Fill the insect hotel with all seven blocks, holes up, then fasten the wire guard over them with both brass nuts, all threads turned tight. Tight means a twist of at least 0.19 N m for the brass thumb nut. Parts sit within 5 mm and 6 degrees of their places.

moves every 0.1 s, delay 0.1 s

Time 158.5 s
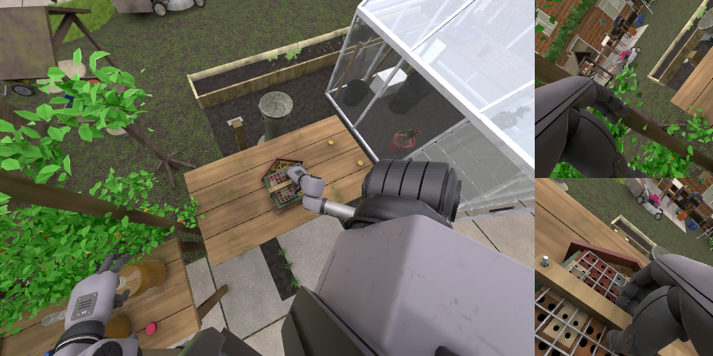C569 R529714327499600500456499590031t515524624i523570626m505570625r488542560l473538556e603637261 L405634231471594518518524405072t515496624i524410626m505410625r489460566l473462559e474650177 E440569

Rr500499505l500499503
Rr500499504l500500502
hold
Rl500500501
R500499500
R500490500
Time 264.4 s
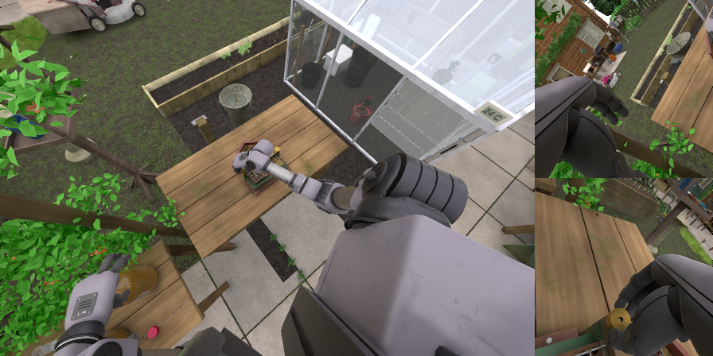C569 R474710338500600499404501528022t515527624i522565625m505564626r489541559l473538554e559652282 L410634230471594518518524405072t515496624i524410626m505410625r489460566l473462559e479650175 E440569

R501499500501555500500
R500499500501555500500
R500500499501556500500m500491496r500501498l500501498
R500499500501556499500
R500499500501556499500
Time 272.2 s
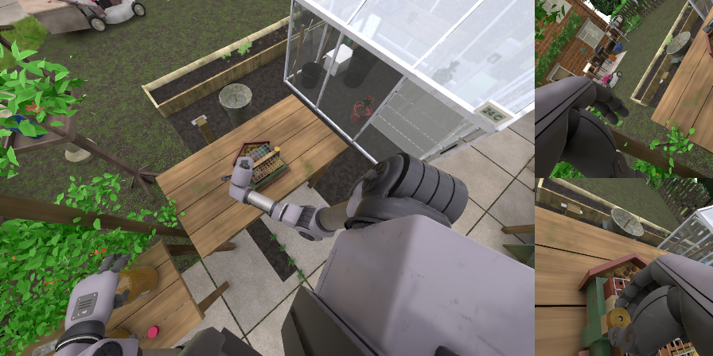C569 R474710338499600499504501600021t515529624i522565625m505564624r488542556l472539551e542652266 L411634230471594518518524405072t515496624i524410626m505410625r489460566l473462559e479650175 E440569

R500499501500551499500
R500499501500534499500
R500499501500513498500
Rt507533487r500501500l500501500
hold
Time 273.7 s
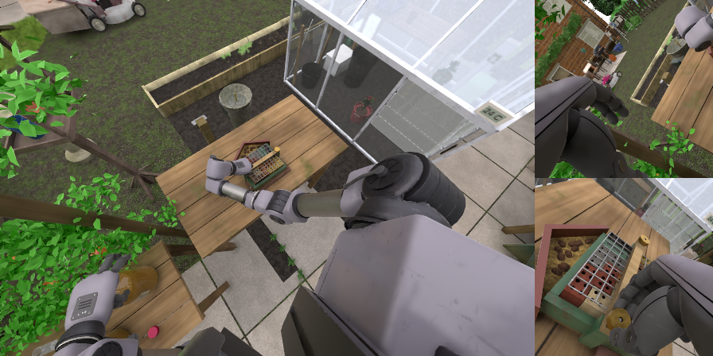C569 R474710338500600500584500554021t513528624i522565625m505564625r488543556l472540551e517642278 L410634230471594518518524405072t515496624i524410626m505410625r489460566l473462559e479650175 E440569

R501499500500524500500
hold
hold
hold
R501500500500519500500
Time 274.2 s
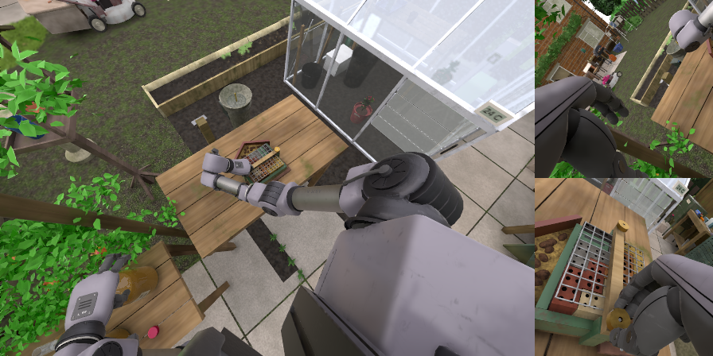C569 R474710338500600500595500531021t513528624i522565625m505564625r488543556l472540551e512638283 L410634230471594518518524405072t515496624i524410626m505410625r489460566l473462559e479650175 E440569

R501500500500534500500
R500499501500527499500t512534486
hold
R501499500499503500500
Rt515534486
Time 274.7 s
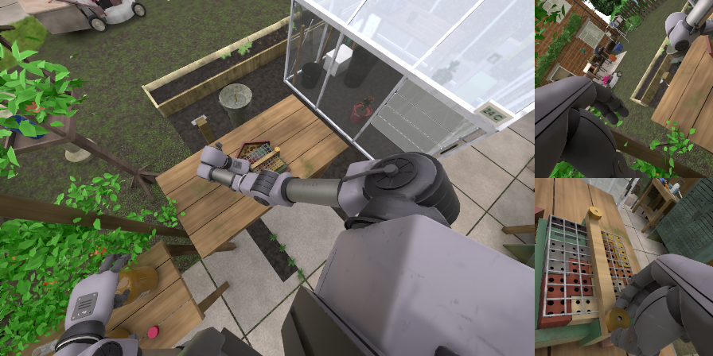C569 R474710338500600500600500500020t511529624i522565625m505562624r488543556l472540551e506632290 L410634230471594518518524405072t515496624i524410626m505410625r489460566l473462559e479650175 E440569

hold
Rt512526491i499486496m500491497
Rt503509498i499495499m500497499
Rt499500500i500500499m500501500
Rt499500500i500500499m500501500
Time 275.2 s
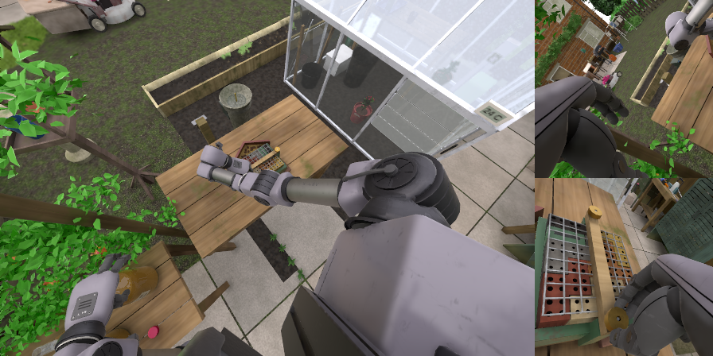C569 R474710338500600500600500500022t511527624i522565625m505563625r488543556l472540551e506632290 L410634230471594518518524405072t515496624i524410626m505410625r489460566l473462559e479650175 E440569

Rt500500499i500501500m500501500
Rt501500500m500501500
Rt501498500i500503501m500503500
Rt502494500i501507500m500507500r500499503l500499502
Rt504494500i501506500r500499505l500499504
Rt503497500i500503500m500505501r500499505l500499504
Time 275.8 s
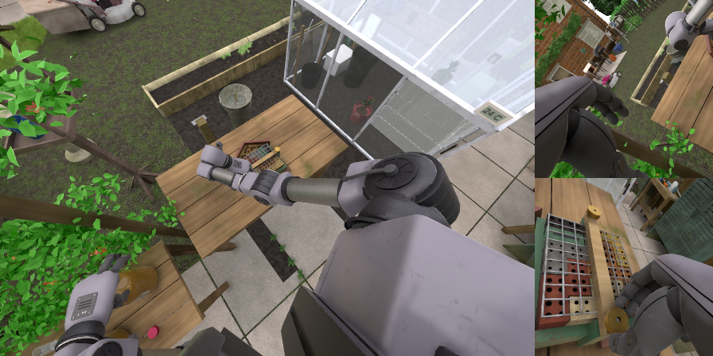C569 R474710338500600500600500499035t513521624i523572625m505569625r488542558l472539553e506631290 L410634230471594518518524405072t515496624i524410626m505410625r489460566l473462559e479650175 E440569

R500500500500498500500t502500500r500499505l500499505
R500499500500491500500t501502500i500499500r500499505l500499504
R500498500500483500500r500499504l500499504
R500499499500472500500
R500500500501463500500
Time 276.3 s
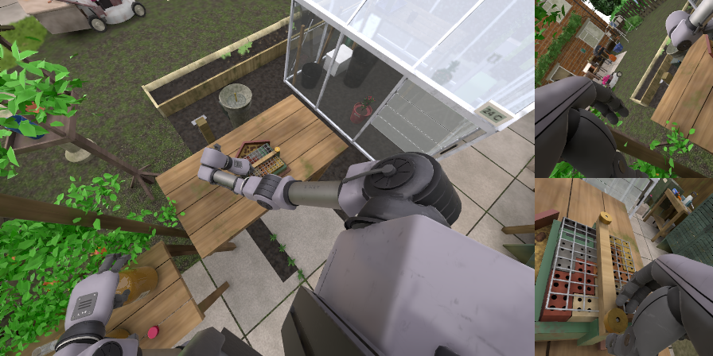C569 R474709338500600499597500523035t515522624i523572626m505571626r489540565l473538559e510636285 L410634230471594518518524405072t515496624i524410626m505410625r489460566l473462559e479650175 E440569

R500501500501458500500r500500501
R500501500500458500500
R499500501500457500500
R500500500501457500500
R500500500501457501500
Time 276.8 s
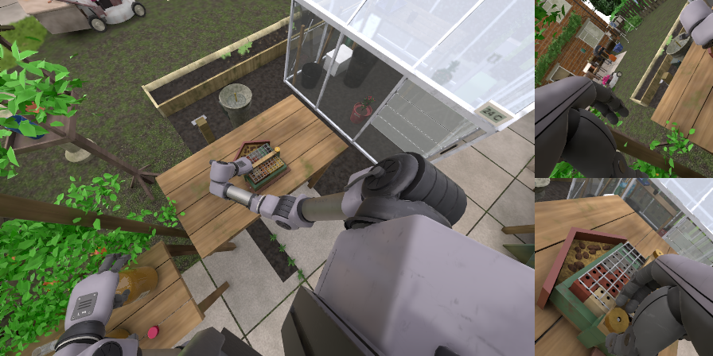C569 R474709338501600500554500584035t515522624i523572626m505571626r489540566l473538560e526647271 L410634230471594518518524405072t515496624i524410626m505410625r489460566l473462559e479650175 E440569

R500500500500460501500t500501500i500498500m500498500
R500501501501467501500t500504500i499494500m500495500
R500502501501476501500t500504500m500494500
R500502500500486500500t500504500i499494500m500494500
Rt500504500i499494500m500494500
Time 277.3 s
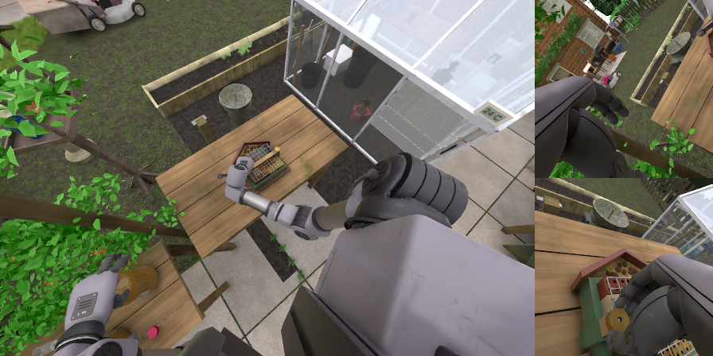C569 R474710339500600500504500600026t515525624i522567626m505565626r489540566l473538560e539651266 L411634230471594518518524405072t515496624i524410626m505410625r489460566l473462559e479650175 E440569

Rt500499500i500499500m500494500
R500501499500502501500t501507498i500495498m500496498r500500499
R500501499500503501500t502523493i499488496m500491495r500500497l500500498
R499501499500507500500t504536485i499482493m500485491
R499500499500522500500t504537484i498480492m500483491r500500497l500500497
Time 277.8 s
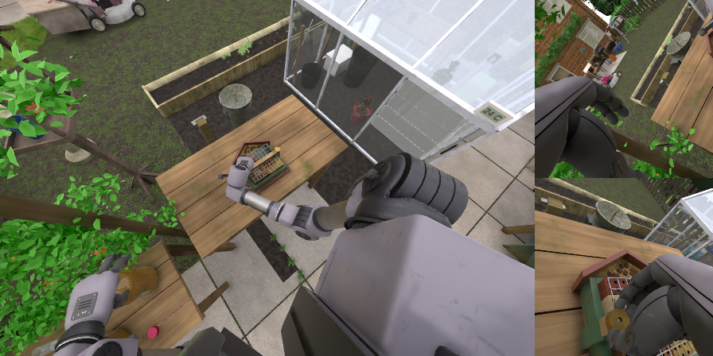C569 R474710339500600500509500600021t515528624i522565625m505563625r489540564l473538558e538651266 L410634230471594518518524405072t515496624i524410626m505410625r489460566l473462559e479650175 E440569

R500500500500534500500i498479492m500482491r500500497
R501500500500527500500l500500498
Rt511536484i498481493r500500497l500500498
Rt514537484m500480491l500500498
Rt515537484r500501497l500500498
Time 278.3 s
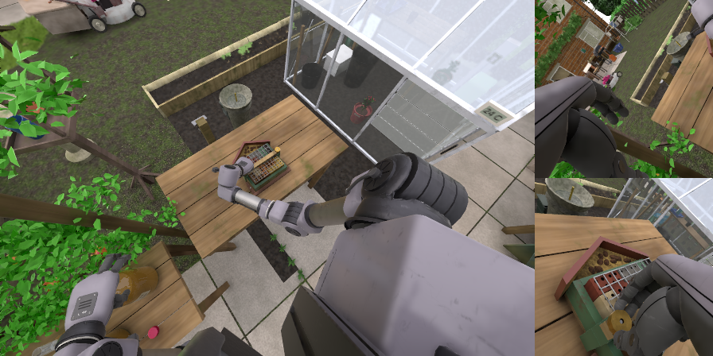C569 R474710339499600501541500591020t508528623i522563625m505564625r489540560l473538555e530649269 L410634230471594518518524405072t515496624i524410626m505410625r489460566l473462559e479650175 E440569

R501500499499504499500
R501500499499518500500t515537483r500501498l500501498
R501500499500531500500
R500500500500524500500t515537483m500482491r500501498l500501498
R499500500500511500500
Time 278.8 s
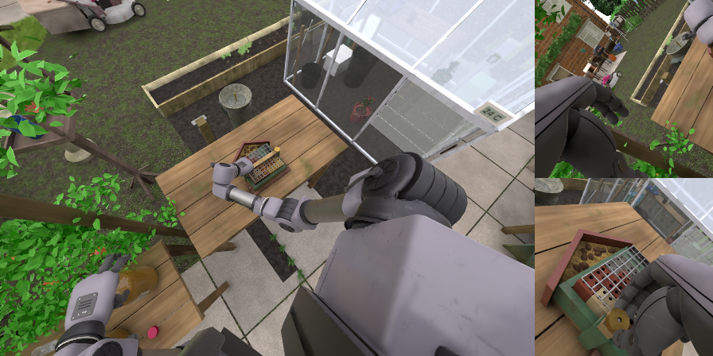C569 R474710338500600500566500575019t508529623i522563625m505562625r488542557l473539552e523646273 L410634230471594518518524405072t515496624i524410626m505410625r489460566l473462559e479650175 E440569

R500500500t517537484i498480493m500483492r500501499l500501499
hold
Rt513528490i499485495m500487494
Rt504510497i499494498m500496498
Rt499500500i500500499m500501500l500499500
Rt500499500
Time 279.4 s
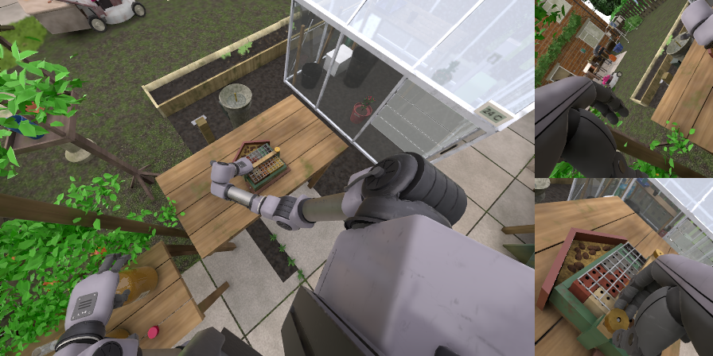C569 R474710339500600501567500575020t509528623i522564625m505562625r488543556l472540551e523646273 L410634230471594518518524405072t515496624i524410626m505410625r489460566l473462559e479650175 E440569

Ri500501500m500501500
Rt501500500i500501500
Rt501498500i500503500m500503500
Rt503494500i501507500m500506500r500499503l500500503
Rt506492500i501509500m500508500r500498506l500499505
Rt505495501i500505500r500497507l500499506
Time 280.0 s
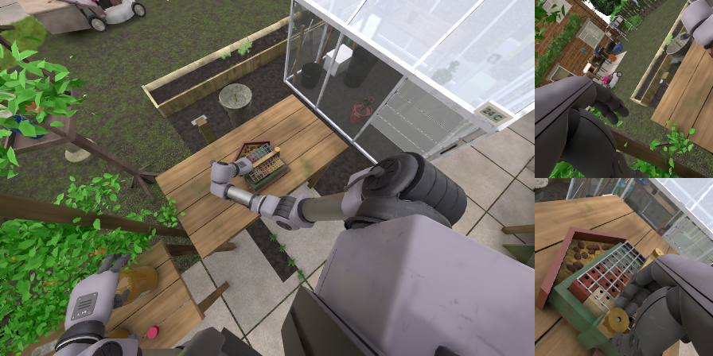C569 R474710338500600500567500574032t509523623i523571625m505568625r488542557l473539553e523646274 L410634230471594518518524405072t515496624i524410626m505410625r489460566l473462559e479650175 E440569

Rt504499501i500501500m500504500r500499506l500499505
Rr500500504
Rr500500503l500500502
hold
hold
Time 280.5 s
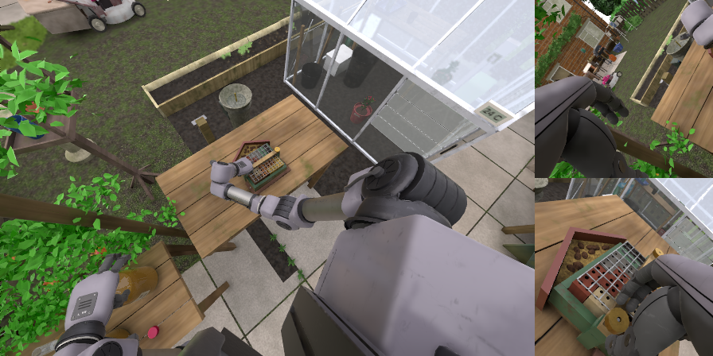C569 R474710338500600500568500574038t514520624i523574625m505573625r489540565l473538559e523646274 L410634230471594518518524405072t515496624i524410626m505410625r489460566l473462559e479650175 E440569

R502491501
R504482503500498500500t501498500i500502500m500502500
R510479508501494500500t501495500i500505500m500506500
R517479513503490500500t500491500i501508500m500509500
R525484519504486500500t500489500i501510500m500510500
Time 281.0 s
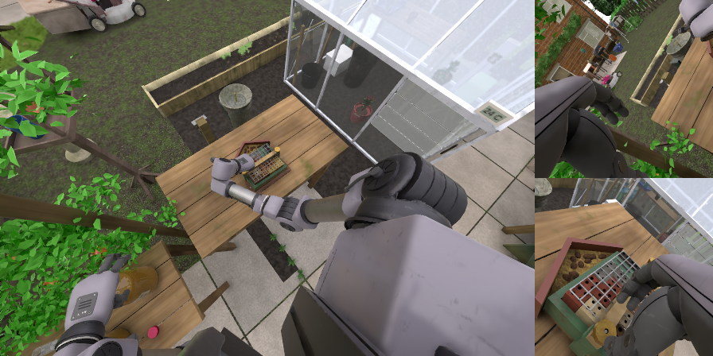C569 R478702342499600502562499579048t515516624i523578625m505579625r489540566l473538559e529648272 L410634230471594518518524405072t515496624i524410626m505410625r489460566l473462559e479650175 E440569

R530488523505483500500t500489500i501511500m500510500
R532491525506481500500m500507500
R531491524506482500500
R531491524505482499500
R531491525505482499500
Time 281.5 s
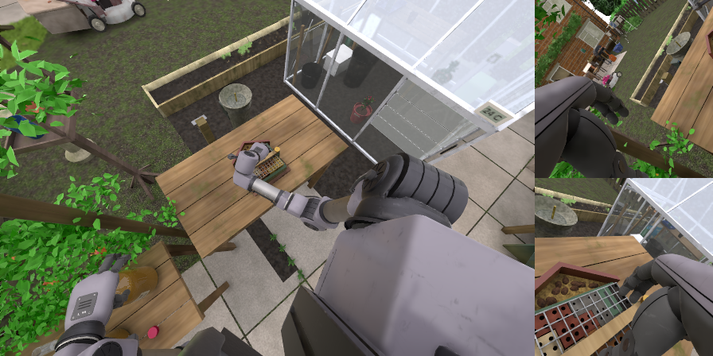C569 R494697355498599511533491594069t515505624i524589625m505589625r489540566l473538559e551653275 L410634230471594518518524405072t515496624i524410626m505410625r489460566l473462559e479650175 E440569

R532491525506482498500
R531491523506482498500
R531491523506482498500
R531491524506482498500
R531491525506482497500
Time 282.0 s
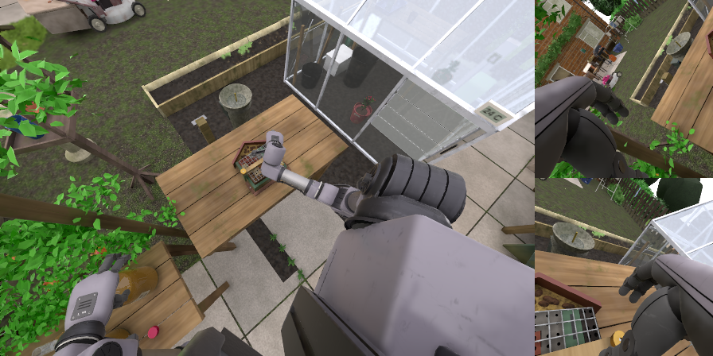C569 R511692368496598520500480598070t515505624i524589625m505589625r489540566l473538559e579649285 L410634230471594518518524405072t515496624i524410626m505410625r489460566l473462559e479650175 E440569

R532490525506482497500
R532490525506482497500
R532491524506483496500
R532491524506483496500
R530491524506483496500
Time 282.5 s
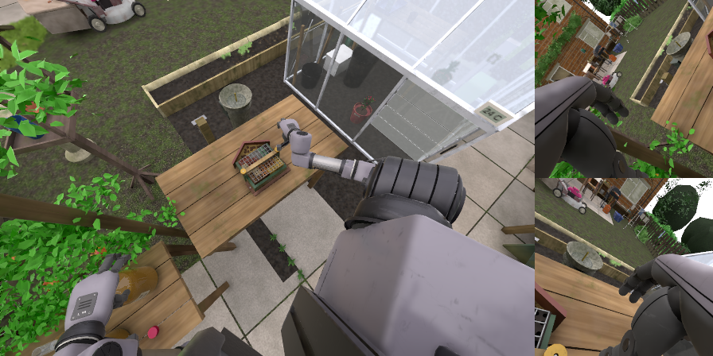C569 R527687381495595529467471590070t515505624i524589625m505589625r489540566l473538559e606629304 L410634230471594518518524405072t515496624i524410626m505410625r489460566l473462559e479650175 E440569

R526492521505485496500
R520494516504489497500
R511497509502493499500
hold
R500500500500500500500
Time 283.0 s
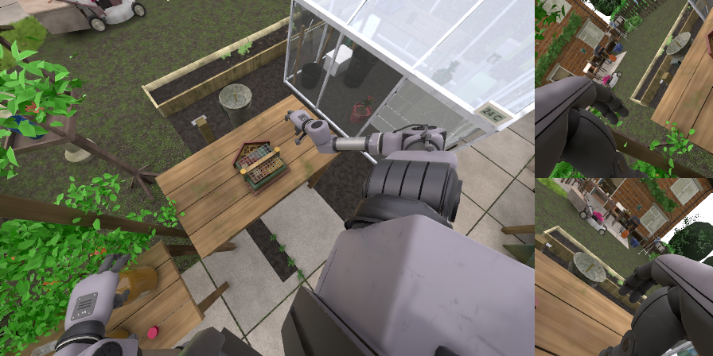C569 R536684388493594534450467581070t515505624i524589625m505589625r489540566l473538559e615611316 L411634230471594518518524405072t515496624i524410626m505410625r489460566l473462559e479650175 E440569

hold
R500500500
hold
hold
hold
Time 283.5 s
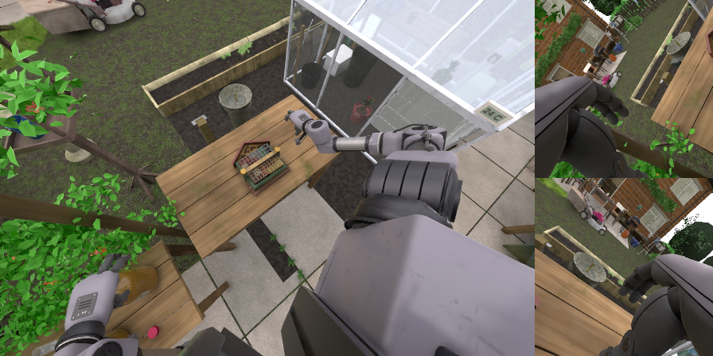C569 R536684388493594534451467581070t515505624i524589625m505589625r489540566l473538559e615611316 L410634230471594518518524405072t515496624i524410626m505410625r489460566l473462559e479650175 E440569

hold
hold
hold
hold
hold
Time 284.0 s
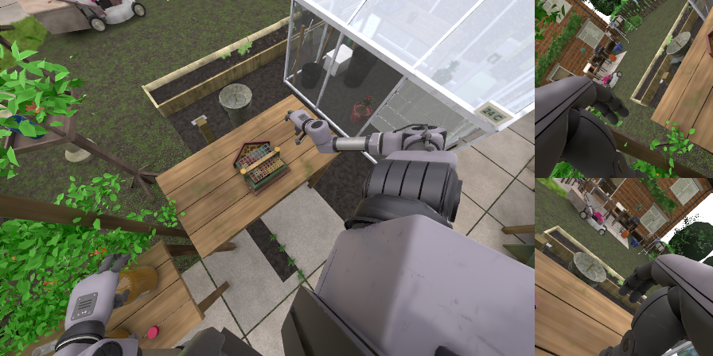C569 R536684388493594534451467581070t515505624i524589625m505589625r489540566l473538559e615611316 L410634230471594518518524405072t515496624i524410626m505410625r489460566l473462559e479650175 E440569

hold
hold
hold
hold
hold
